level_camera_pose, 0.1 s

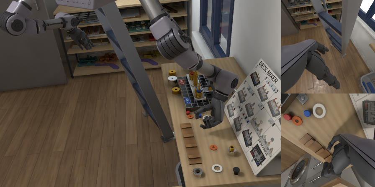R 172 795 918, -87 37 -33, 42 90 -10, 24, tips 15 19 108, 23 74 110, 5 44 74, -11 40 66, -27 38 60. L -362 649 1503, 48 84 -25, 8 -33 -94, 96, tips 15 12 123, 26 -105 124, 5 -106 125, -16 -106 122, -40 -102 103. Base. Camera 867, -5 56 83, 100 10 0
R543699480413537467542590490024t500500500i500500500m500500500r500500500l500500500 L409662626548584475508467406096t500500500i500500500m500500500r500500500l500500500 B500500500

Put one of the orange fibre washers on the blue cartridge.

R543701478412545485547578460025m500501500r500500501l500500501
